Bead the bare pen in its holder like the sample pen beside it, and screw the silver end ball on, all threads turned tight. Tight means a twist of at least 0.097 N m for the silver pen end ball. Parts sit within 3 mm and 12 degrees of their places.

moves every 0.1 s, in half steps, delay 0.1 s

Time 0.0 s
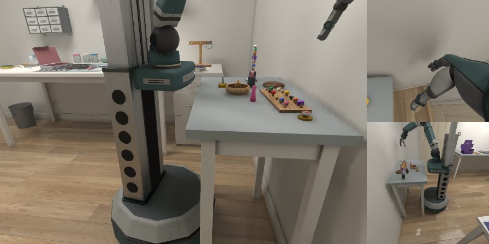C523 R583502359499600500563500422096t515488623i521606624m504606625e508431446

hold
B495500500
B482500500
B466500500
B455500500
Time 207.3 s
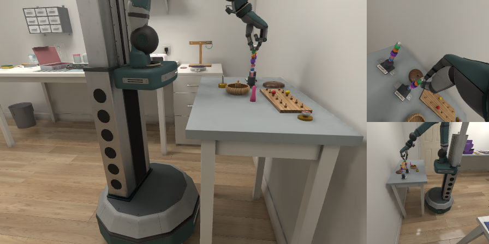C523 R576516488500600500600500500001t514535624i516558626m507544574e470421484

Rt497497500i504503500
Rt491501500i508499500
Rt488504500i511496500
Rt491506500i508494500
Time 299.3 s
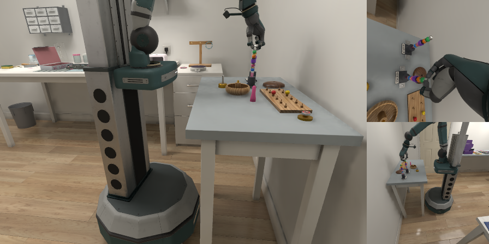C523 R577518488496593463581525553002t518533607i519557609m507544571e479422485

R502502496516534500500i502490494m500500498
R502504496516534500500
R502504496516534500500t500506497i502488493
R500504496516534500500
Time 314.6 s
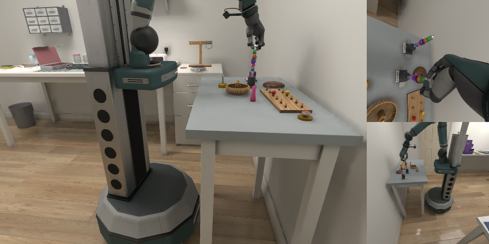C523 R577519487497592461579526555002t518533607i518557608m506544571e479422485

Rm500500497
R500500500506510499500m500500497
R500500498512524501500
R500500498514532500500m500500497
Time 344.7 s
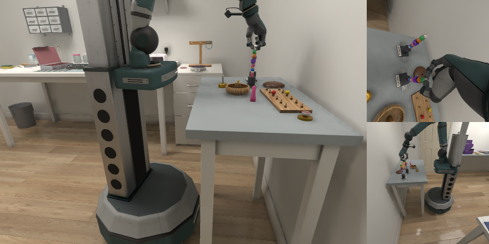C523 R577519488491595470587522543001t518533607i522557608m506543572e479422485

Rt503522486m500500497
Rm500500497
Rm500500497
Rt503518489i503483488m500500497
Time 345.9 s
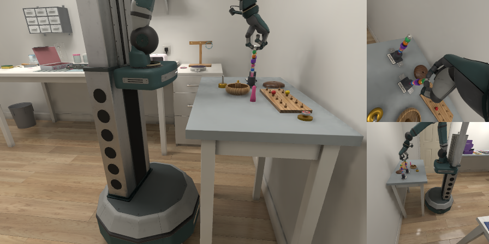C523 R576519488483598491598518512002t516533607i519557609m506545563e479422485

R499500494516534500500t506523485i505479485
R499500494516534500500
R499500494516534500500
R499500494516534500500
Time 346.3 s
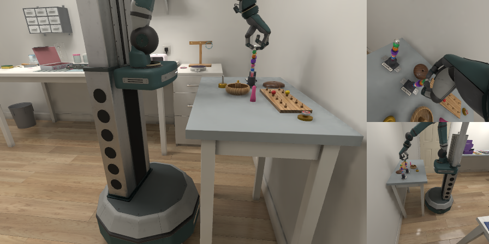C523 R576519488483598507598518490002t515533608i519557609m506545563e478422484

R499500494516534500500
R499500494516534500500
R498500496516534500500
R498500496516532500500
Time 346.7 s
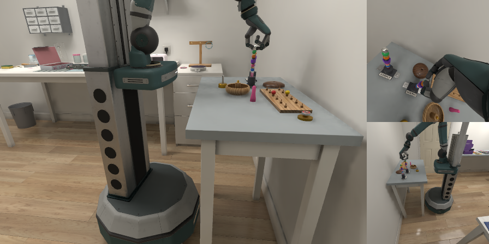C523 R577519488487596523593520468001t517534607i519555608m506545563e477422484

R498500496510522499500t502518489i504485490
Rt501516490i503486491
Rt502518488i504484489
R500502500500500502500t502519488i504483488
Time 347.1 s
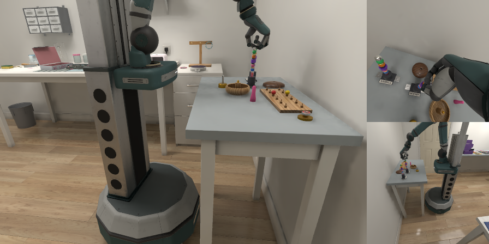C523 R576519488491595530588522457000t519540605i520550606m506545562e476422484

Rt502519487
Rt502520487i504483487
R500500500500500500500
hold
Rt502521486
hold
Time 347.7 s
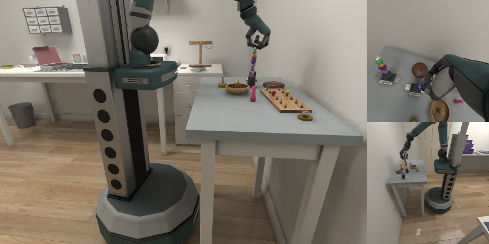C523 R577519488491595531587522457000t518540606i520550607m506545562e476422484

hold
Rt502517488i503486489m500500501
Rt500505495i500500496m500500502
Rt499490499i498515500m500499506
Rt499486501i498519502m500499510
Rt499486503i498516503
Rt498488503m500500506
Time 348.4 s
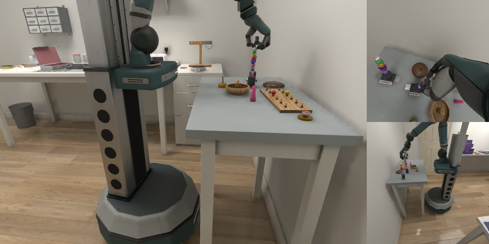C523 R577519488491595531587522457003t518534605i518562607m507543568e476422484

Rt499495500
Rt500499499
Rt500501499i500499499
Rt500502500
R500500500496492500500t500501500
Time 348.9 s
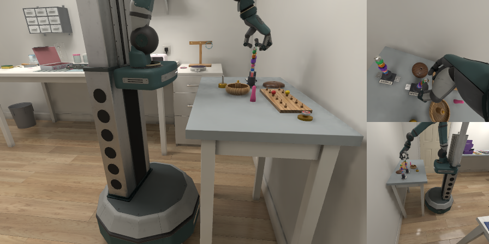C523 R577519488491595531587522457016t517525606i517569608m507543574e476422484

R500502500490478499500
R500502502486470500500
R500500502484468500500
R502500502484468500500
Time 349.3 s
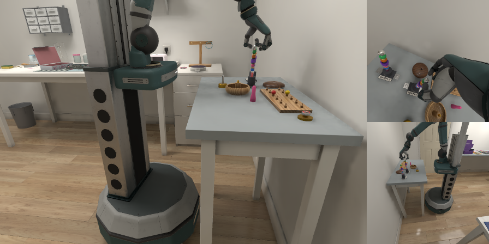C523 R576519488487596523592520468015t517526606i517568607m507543574e477422484

R502500502484468502500
R500500502484468502500
R500500502484468500500
R500498502486468500500
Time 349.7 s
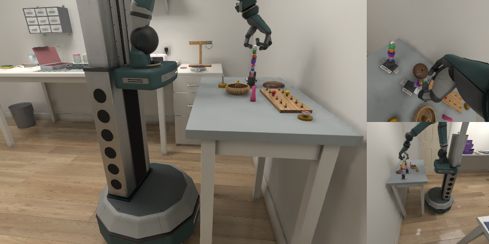C523 R577519488483598508598518488015t517526606i517568607m507543574e478422484

R500498502486468500500
R500500502484468500500
R500500502484468500500
R500500504484468500500
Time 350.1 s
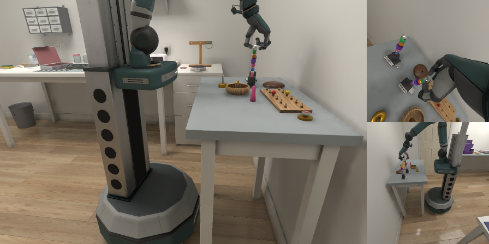C523 R577519487483598493598518510015t517526606i517568607m507543574e479422484

R500500504484468500500
R500500502484468500500
R498500502484468500500
R498500502486468500500
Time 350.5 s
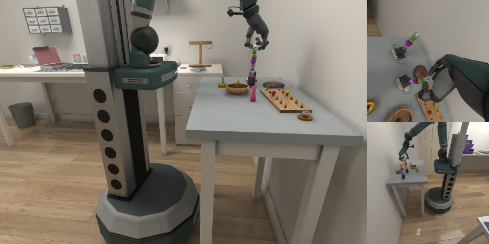C523 R577519487487597478593520531015t517526606i517568607m507543574e479422485

R498500502484468500500
R500500502488476499500
hold
hold
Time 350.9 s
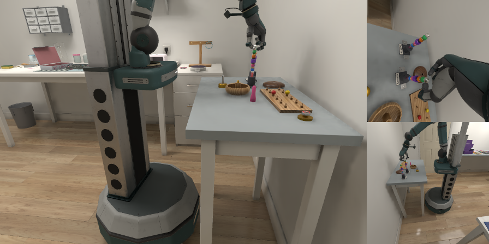C523 R577519487494594466584524549015t517526606i517568607m507543574e479422485

R500500500500500500500i500499500
Rt500504500i500496500
Ri500496500
Rt500504500i500496500
Ri500496500
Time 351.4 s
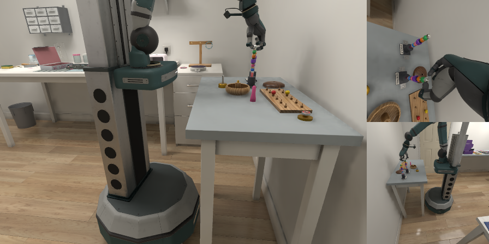C523 R577519487494594465584524549011t517528606i517565607m507543574e479422485

Rt500502500i500496500
Rt500497500i500495500
Ri500495500
Ri500495500
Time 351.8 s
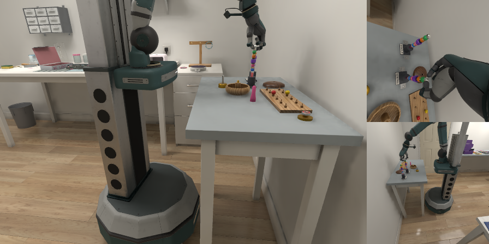C523 R577519487494594465584524549006t517530606i518561608m507543574e479422485

Ri500495500
Ri500495500
Ri501495500
Rt500502499i500498499
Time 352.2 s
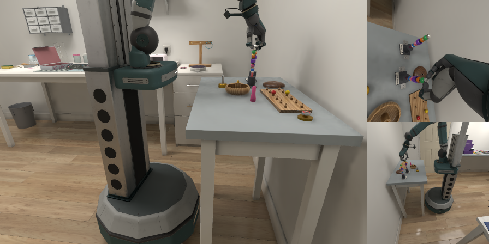C523 R577519487494594465584524549006t517527606i519555608m507543574e479422485

Rt501509497i501494496m500500498
Rt502516494i503488491m500500497
Rt502519492i504484488m500500497
Ri504482486m500500497
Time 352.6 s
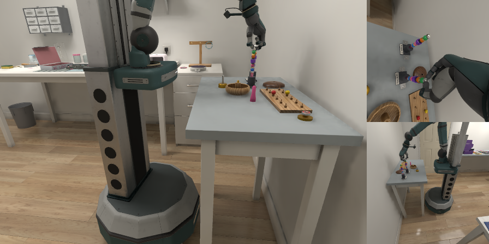C523 R577519487494594465584524549003t517531606i519555609m507544573e479422485

Rt502515491m500500497
Ri505481485m500500497
R500504498504510502500m500500497
R500504498510524501500
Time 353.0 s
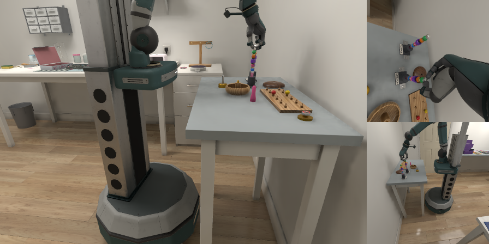C523 R577518487494594465584524549002t518532607i519556609m507544569e479422485

R500504496516532500500m500500497
R498504496516536500500
R498504498518536500500m500500497
R500504498518536500500
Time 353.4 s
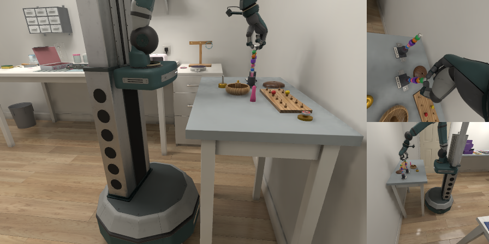C523 R577518487488596476592520533002t517533607i518556610m507544566e479422485

R500506496518536500500
R500506496516536500500m500501499
R500506496518536502500
R500506496518538500500
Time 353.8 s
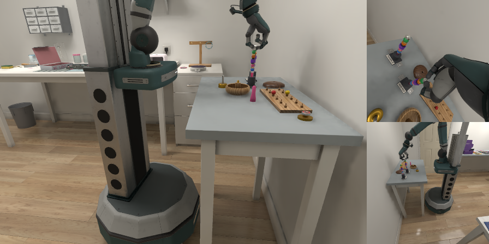C523 R577518488484598492598517511002t516533607i518556609m507544564e478422484

R500506496518538500500
R497506494516536500500
R497506494516536500500
R498506496518536500500
